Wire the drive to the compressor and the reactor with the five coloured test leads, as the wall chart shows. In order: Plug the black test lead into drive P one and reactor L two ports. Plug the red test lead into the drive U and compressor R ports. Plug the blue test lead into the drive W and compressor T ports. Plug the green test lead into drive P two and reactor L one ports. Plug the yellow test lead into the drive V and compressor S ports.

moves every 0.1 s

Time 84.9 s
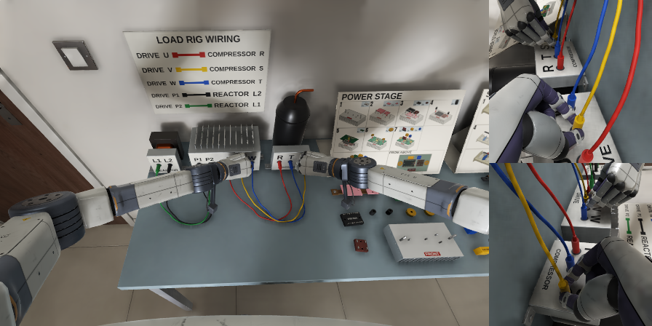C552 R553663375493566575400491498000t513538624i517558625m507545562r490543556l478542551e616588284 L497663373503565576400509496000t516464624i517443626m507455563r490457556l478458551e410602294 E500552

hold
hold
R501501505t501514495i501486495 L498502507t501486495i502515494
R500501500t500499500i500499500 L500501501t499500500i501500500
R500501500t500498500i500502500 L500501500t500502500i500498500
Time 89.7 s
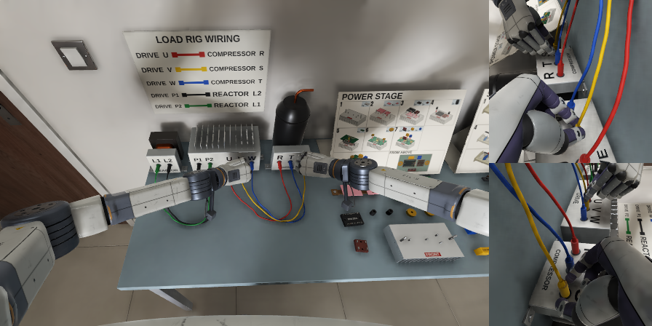C552 R552663373493566575400492498012t515528624i515566626m506543574r490540566l478539560e617588282 L497663367503564576400509497000t517462625i517446626m506455563r490459557l478459552e407605289 E500552

L501501500t498506499i499492499m500500506r500501504l500501503
R500499501 L500499500t498510499i497486500m500502508r500501508l501502507
R500492497 L500492498t499510500i498487499m500501507l500501505
R501483493t500494501i500506500 L500483492t499505500i498494500m500500502
R501470481t500484501i500516500 L501470481t500512500i500489499m500500502r500500502l500500502e483487500
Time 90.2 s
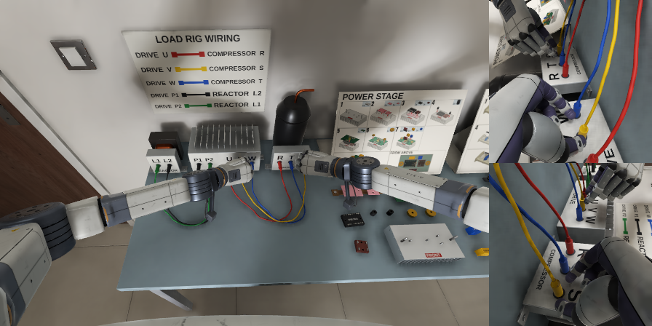C552 R553659371493566575400492498016t515525624i515568626m506543574r490540566l478539560e619586280 L497658364503564577400509496012t515472624i515433625m506457572r490460565l478461559e405604287 E500552

R501461469t500485500 L501461469t500516500i500485500m500500502
R501459457 L502459457i500486500m500500502
R501464451 L502464451
R502472450 L502472450
R502478454 L502478454
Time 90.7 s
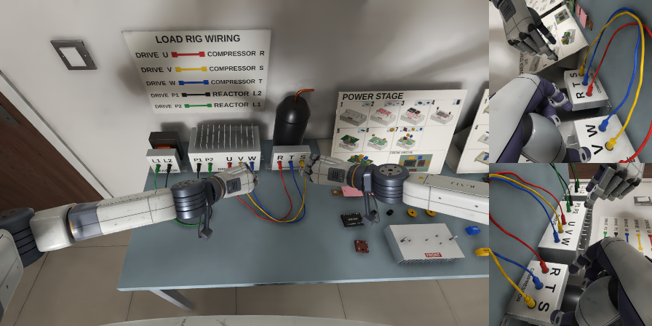C552 R553642352493566575400492499035t515512624i515582626m506543574r490540566l478539560e632570270 L498642345503564577400509496035t515488624i515419625m506457574r490460566l479461560e396601283 E500552

R501485463 L501485463
R500490473 L501490474
R500496485 L500496486
R500499495 L501498495
L500500500
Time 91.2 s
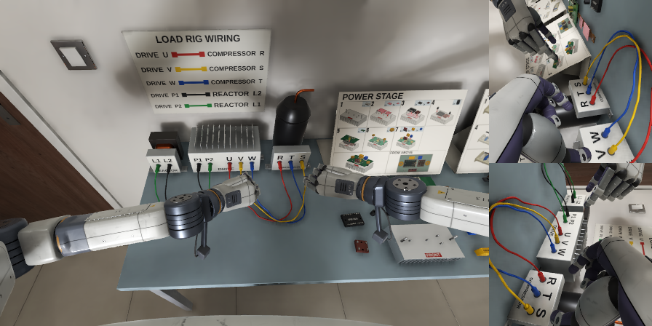C552 R554638340493566575400492498036t515512624i515582626m506543574r490540566l478539560e636566261 L499638333503564577400509496035t515488624i515419625m506457574r490460566l479461560e393602279 E500552

hold
hold
hold
hold
hold
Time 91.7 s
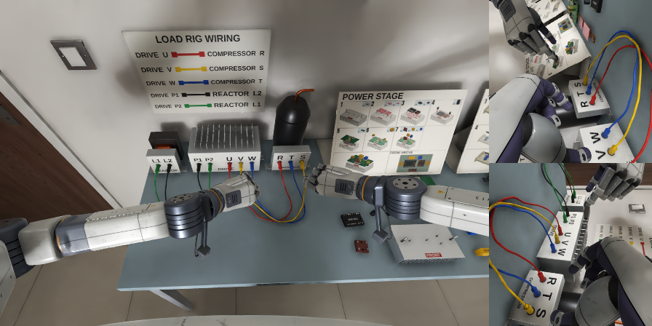C552 R554638340493566575400492498036t515512624i515582626m506543574r490540566l478539560e636566261 L499638333503564577400509496035t515488624i515419625m506457574r490460566l479461560e393602279 E500552

hold
hold
hold
hold
hold
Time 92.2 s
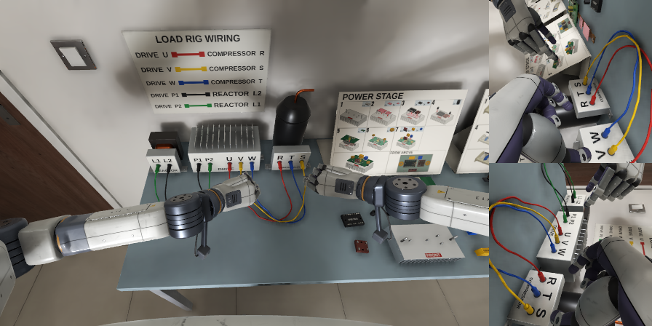C552 R554638340493566575400492498036t515512624i515582626m506543574r490540566l478539560e636566261 L499638333503564577400509496035t515488624i515419625m506457574r490460566l479461560e393602279 E500552

done
